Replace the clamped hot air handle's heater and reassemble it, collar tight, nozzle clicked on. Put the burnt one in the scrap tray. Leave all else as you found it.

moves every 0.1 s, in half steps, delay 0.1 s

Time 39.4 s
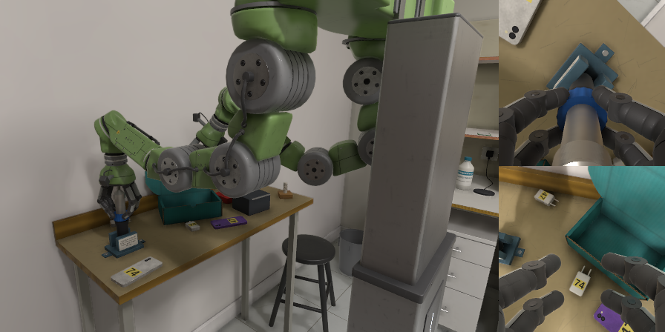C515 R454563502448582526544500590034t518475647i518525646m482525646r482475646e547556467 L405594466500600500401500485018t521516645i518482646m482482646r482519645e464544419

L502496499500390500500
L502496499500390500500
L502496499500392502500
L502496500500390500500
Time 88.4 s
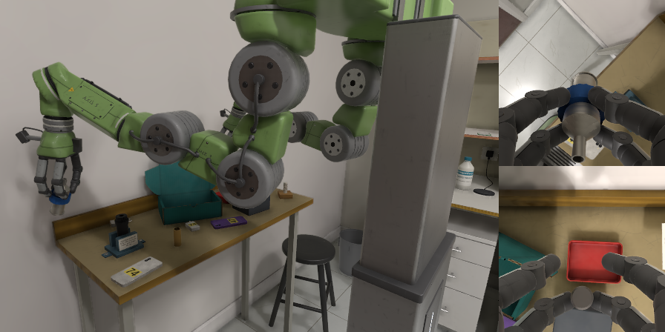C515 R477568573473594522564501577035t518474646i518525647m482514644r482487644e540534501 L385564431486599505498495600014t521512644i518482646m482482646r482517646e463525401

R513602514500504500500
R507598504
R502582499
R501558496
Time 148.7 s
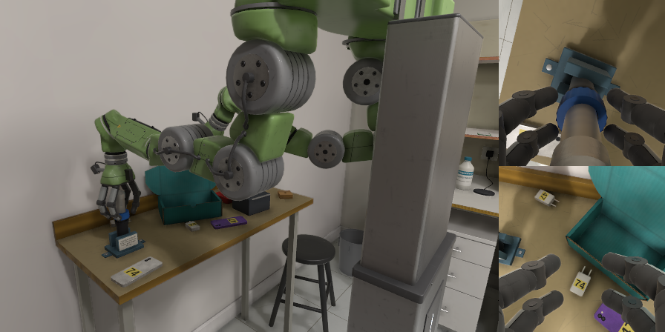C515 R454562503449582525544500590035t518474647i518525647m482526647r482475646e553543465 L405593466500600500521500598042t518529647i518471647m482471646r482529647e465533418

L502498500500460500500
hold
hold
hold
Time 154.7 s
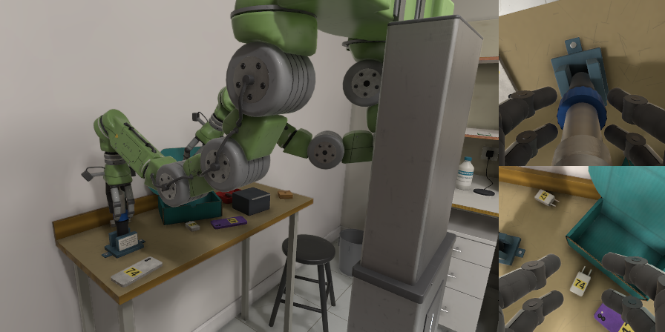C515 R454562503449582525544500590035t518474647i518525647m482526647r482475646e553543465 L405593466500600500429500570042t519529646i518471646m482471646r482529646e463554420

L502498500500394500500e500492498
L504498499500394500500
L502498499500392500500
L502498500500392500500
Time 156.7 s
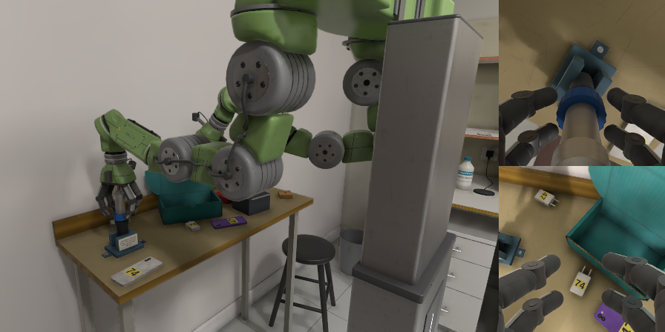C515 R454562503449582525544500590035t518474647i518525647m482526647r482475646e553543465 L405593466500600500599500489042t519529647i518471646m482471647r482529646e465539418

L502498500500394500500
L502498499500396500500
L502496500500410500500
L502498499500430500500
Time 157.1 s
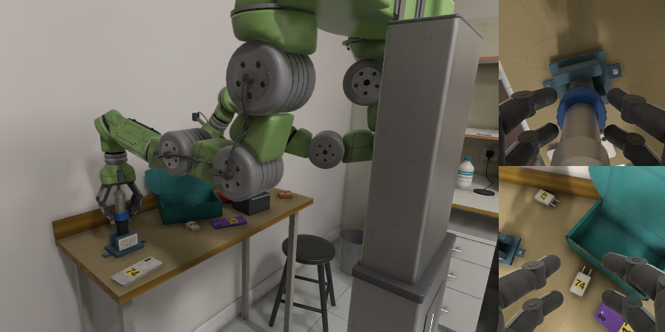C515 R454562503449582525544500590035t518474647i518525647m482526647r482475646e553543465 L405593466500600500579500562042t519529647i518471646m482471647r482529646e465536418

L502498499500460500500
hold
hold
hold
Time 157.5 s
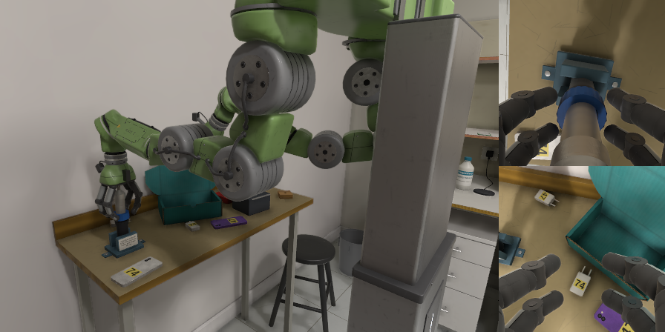C515 R454562503449582525544500590035t518474647i518525647m482526647r482475646e553543465 L405593466500600500554500584042t519529647i518471646m482471647r482529646e465534418

L502498500t500494499i500504500m500506499r500495500
L502498500500502502500
L502498500500504502500t500495500i500504500m500505500r500495500
L502498499500504500500t500496500i500504500m500504500r500495500
Re498498501 Lt500496500i500504500m500504500r500496500e496508501
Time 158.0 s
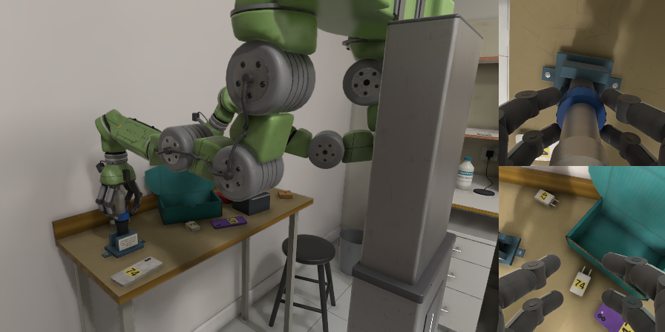C515 R454562503449582525544500590035t518474647i518525647m482526647r482475646e553543465 L405593466499600500556500583032t519523646i518475646m482476646r482524646e465534418

L502498499500506500500t500495500i500504500m500505500r500496500
L502500499500526500500t500501500i500504500m500501500r500501500
L502500499500552500500t500498499i500503499m500504499r500496499
L502500499500580500500t499494498i500509497m500509497r500490497
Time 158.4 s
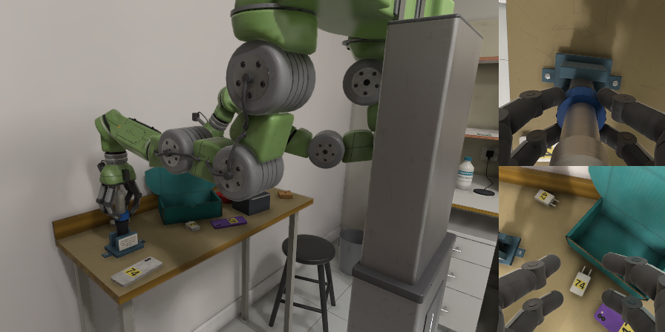C515 R454562503449582525544500590035t518474647i518525647m482526647r482475646e553543465 L405593466500600500562500578027t519520647i518477647m482479647r482522647e465535418

L502500500500600500500t499490496i500514495m500514495r500484494
L502498500500608500500t500490497m500514495r500485495
L502498499500608500500t500491497
Re500500502 L502498499500610500500e495522503
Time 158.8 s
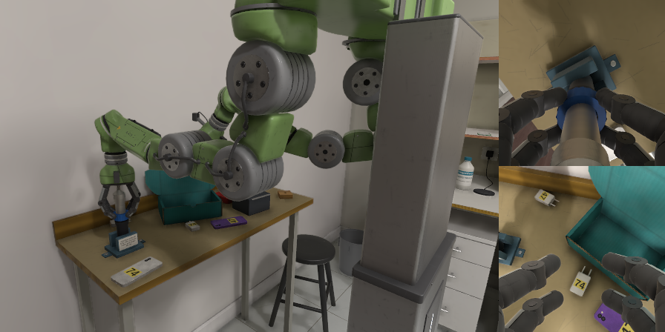C515 R454562503449582525544500590035t518474647i518525647m482526647r482475646e553543465 L405593466500600500597500523023t519519646i518479646m482480646r482520646e465538418

L502498500500612500500i500513496r500487496
L502498500500610500500
L502498500500610500500
L502498500500610500500
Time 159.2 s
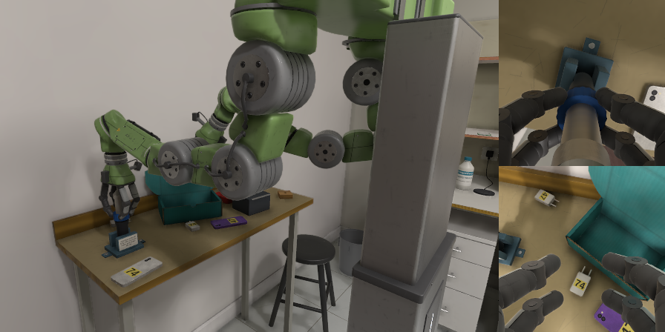C515 R454562503449582525544500590035t518474647i518525647m482526647r482475646e553543465 L405593466500600500584500446023t519519646i518480646m482481646r482520646e465542419

L502498500500610500500
L502498500500610500500
Re498500500 L502498499500610502500e497522503
L502498499500612502500
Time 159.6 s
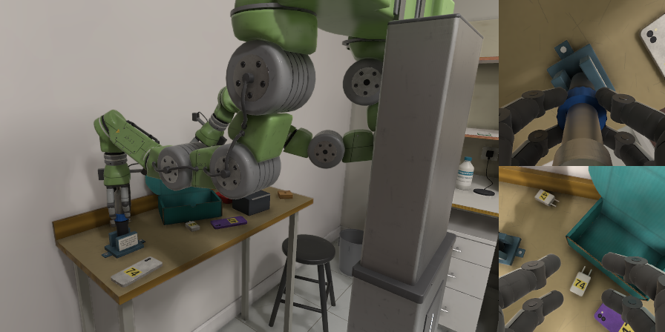C515 R454562503449582525544500590035t518474647i518525647m482526647r482475646e553543465 L405593466500600500520500402023t519519646i518480646m482481646r482520646e464545419

L502500500500610500500
L502498500500610500500
L502498499500610500500
L502500499500610500500
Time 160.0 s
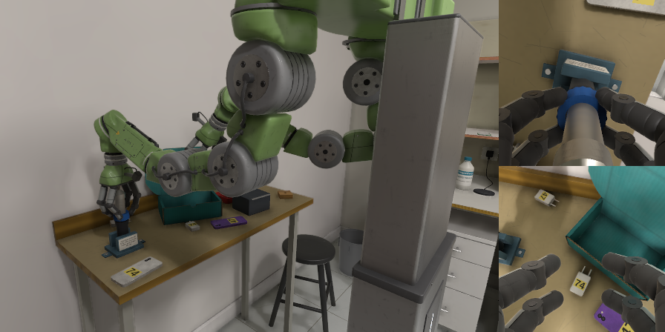C515 R454562503449582525544500590035t518474647i518525647m482526647r482475646e553543465 L405593466500600500443500418023t519519646i518480646m482481646r482520646e464549419

L502500499500610500500
L502498499500610502500
Re498500501 L502500499500610502500e495520505
L502500499500610500500
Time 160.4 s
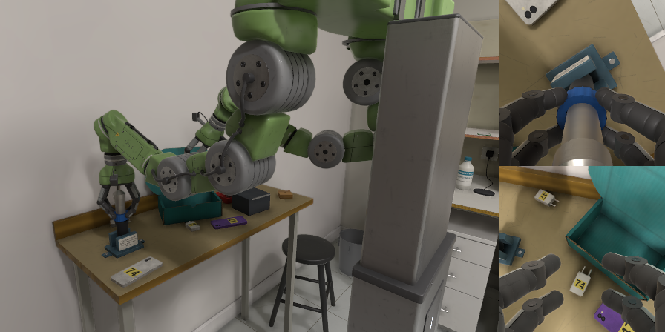C515 R454562503449582525544500590035t518474647i518525647m482526647r482475646e553543465 L405593466500600500401500484023t519519646i518480646m482481646r482520646e463551420

L502500499500606500500
L502500499500582500500
L502498499500552500500
L502498499500526500500
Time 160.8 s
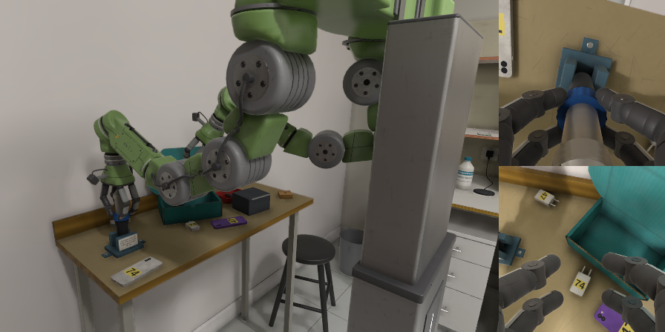C515 R454562503449582525544500590035t518474647i518525647m482526647r482475646e553543465 L405594466500600500416500554023t519519646i518480646m482481646r482520646e463554420

hold
hold
L502498499500524502500
L502498499500544502500
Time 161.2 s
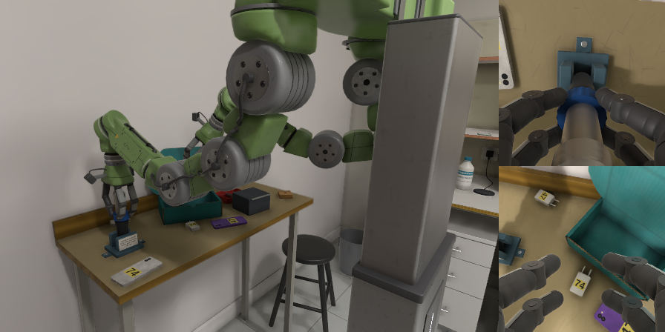C515 R454562503449582525544500590035t518474647i518525647m482526647r482475646e553543465 L405594466500600500422500563023t519519646i518480646m482481646r482520646e463554420

L502498499500534500500
hold
hold
L502498499500524500500
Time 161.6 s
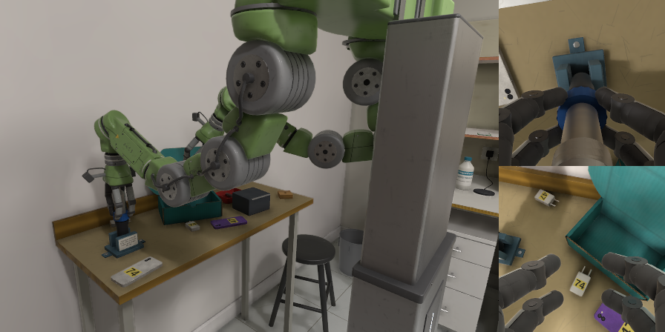C515 R454562503449582525544500590035t518474647i518525647m482526647r482475646e553543465 L405594466500600500437500577023t520518646i518480646m482482646r482520646e463555420

L502498499500544500500
L502498499500536500500
Li501513496m501511496r501486495
hold
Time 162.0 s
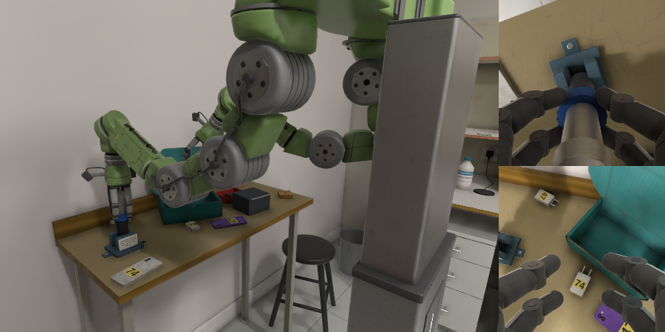C515 R454562503449582525544500590035t518474647i518525647m482526647r482475646e553543465 L405594466500600500454500589022t520518646i518480646m482482646r482520646e462555420

hold
L502498499500526500500
L502498499500546500500
L502498500500536500500
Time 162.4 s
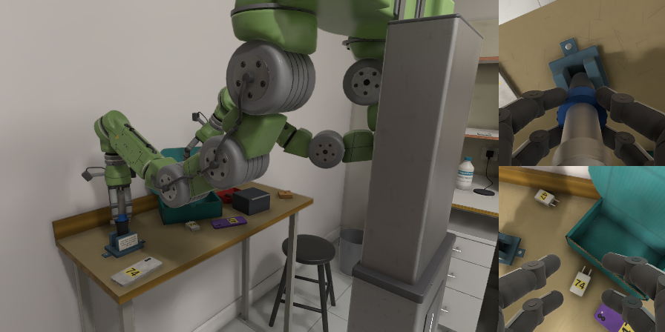C515 R454562503449582525544500590035t518474647i518525647m482526647r482475646e553543465 L405594466500600500459500591022t520518646i518480646m482482646r482519646e462555420

Lt497493498i501513496m501510497r501486495
L500498498i501514495m501509497r501486495
Li501514495m501509497r501486495
Lt498496498i501511496m501507497r501489496
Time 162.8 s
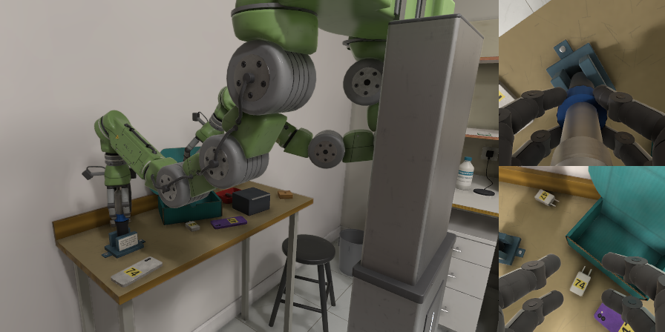C515 R454562503449582525544500590035t518474647i518525647m482526647r482475646e553543465 L405594466500600500472500596021t521516646i518479646m482483645r482519646e462555421

Lt499498499i500504499m500502499r500496499
L500496498t500501500i500499500m500499500r500501500
L500494498i500499500r500501500
Lt499503500i500499500m500498500r500502500
L500494498t499504500i500498500m500497500r500502500
L500490498t498509500i500495500m500492500r500505500
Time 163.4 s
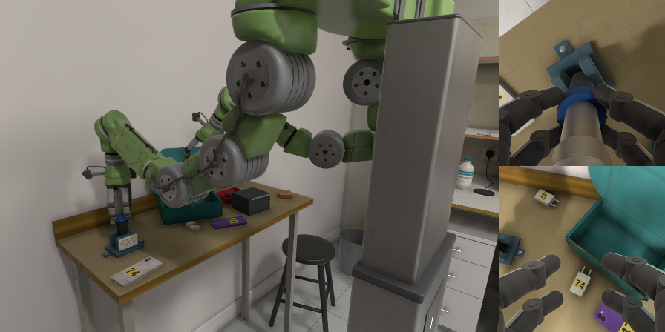C515 R454562503449582525544500590035t518474647i518525647m482526647r482475646e553543465 L405594466500600500473500596024t522517645i518477646m482483645r482521646e462555421

L500480500500494502500t497517501i500489500m500483501r500511500
L499468498500484502500t497524500i500485500m500475500r500516500
L502460499500474500500t498519501i500482501m500476500r500518501
L502452499500468500500i500488500m500487500r500513500
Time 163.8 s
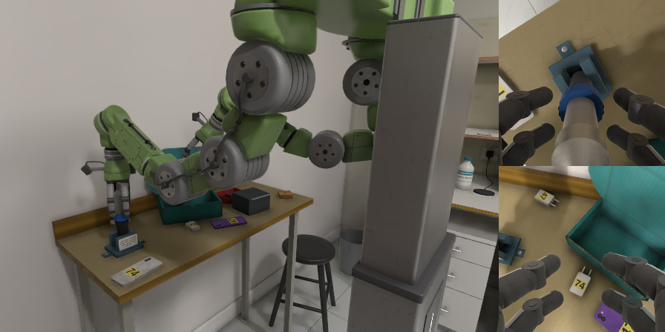C515 R454562503449582525544500590035t518474647i518525647m482526647r482475646e553543465 L404588466499600500463500593064t519541646i518461647m482460646r482537647e462552421

L504448499500464500500t499503501i500494500m500496501
L504446499500464500500
L502448499500464498500m500501500
L502446499500464500500
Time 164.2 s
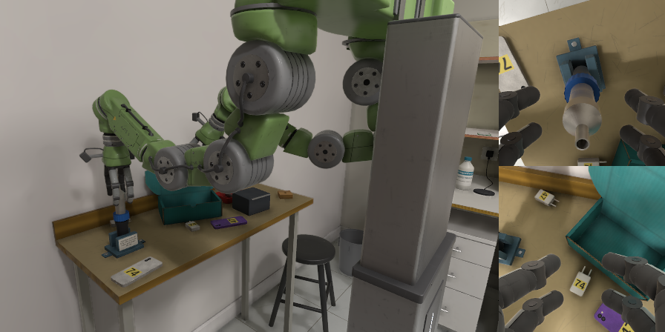C515 R454562503449582525544500590035t518474647i518525647m482526647r482475646e553543465 L405579466499600500443500582073t518544647i518456647m482455647r482544646e461546421

L502448499500464500500
L504446499502466500500
L510438494507474506500
L516438487509482513500
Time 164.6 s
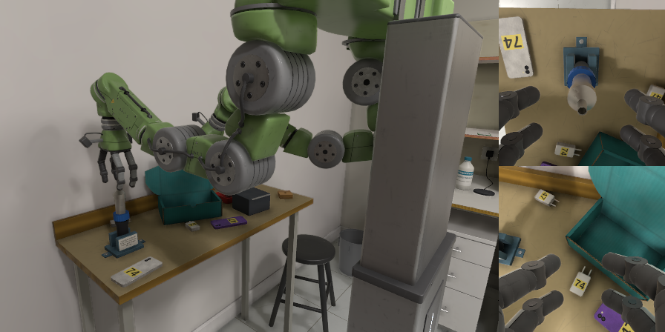C515 R454562503449582525544500590035t518474647i518525647m482526647r482475646e553543465 L405567466499600501424498565073t518544647i518456647m482456646r482544646e462535421

L523454483514486518500
L528472480519484521500
L528484478521482522500
L528486478522484520500
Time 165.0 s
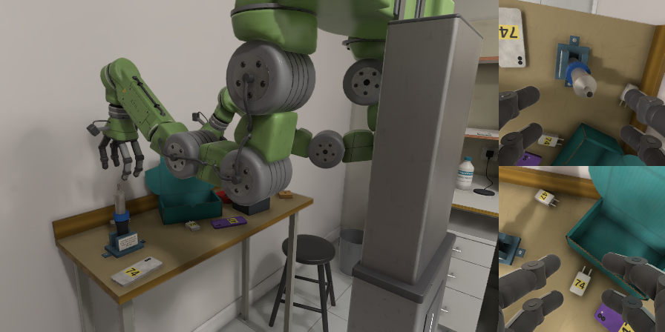C515 R454562503449582525544500590035t518474647i518525647m482526647r482475646e553543465 L410558462482597514418477552073t518544647i518456647m482456646r482544646e471540413

L526486480520484517500
L523488481520486517500
L520490486517488515500
L515492489512492509500
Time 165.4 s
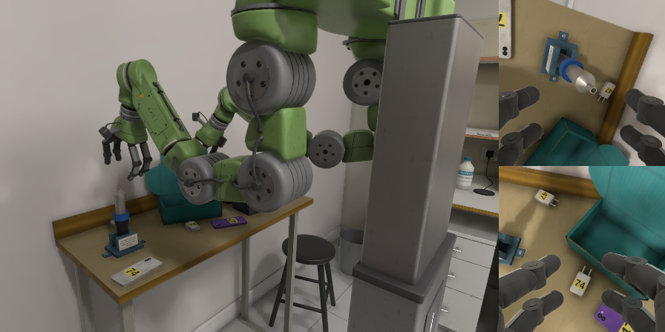C515 R454562503449582525544500590035t518474647i518525647m482526647r482475646e553543465 L413556459469592525417461540073t518544647i518456647m482456646r482544646e478548408

L509494496505496503500
L504498499
L502500500500500500500
hold
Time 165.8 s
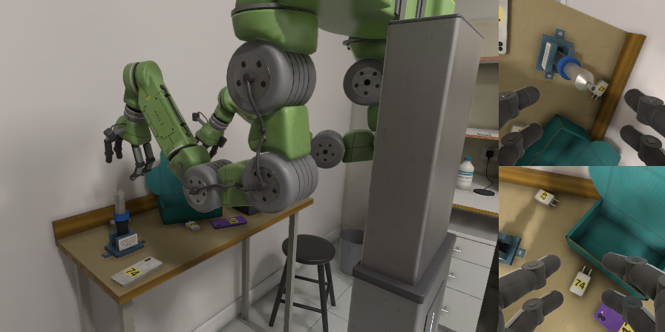C515 R454562503449582525544500590035t518474647i518525647m482526647r482475646e553543465 L415555458466590527417457536073t518544647i518456647m482456646r482544646e480551406

hold
hold
hold
hold
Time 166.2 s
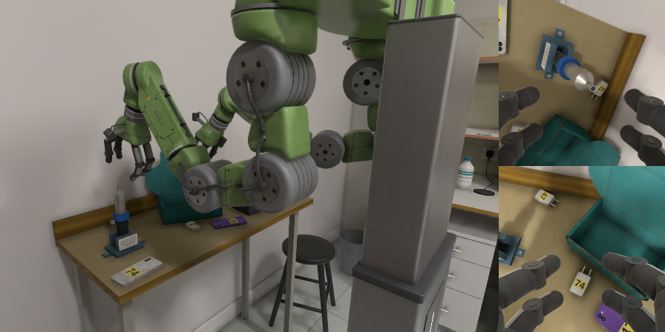C515 R454562503449582525544500590035t518474647i518525647m482526647r482475646e553543465 L415555458466590527417457536073t518544647i518456647m482456646r482544646e480552406

hold
hold
hold
hold
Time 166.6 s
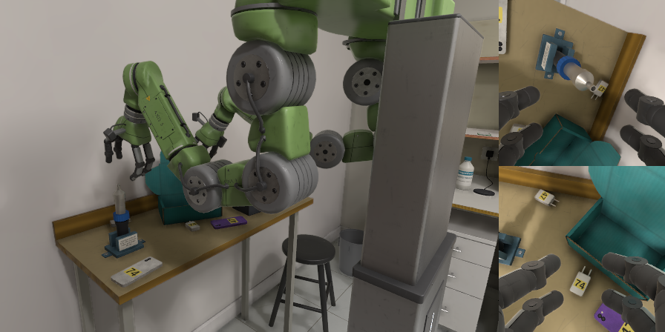C515 R454562503449582525544500590035t518474647i518525647m482526647r482475646e553543465 L415555458466590527417457536073t518544647i518456647m482456646r482544646e480552406

L502498499
done
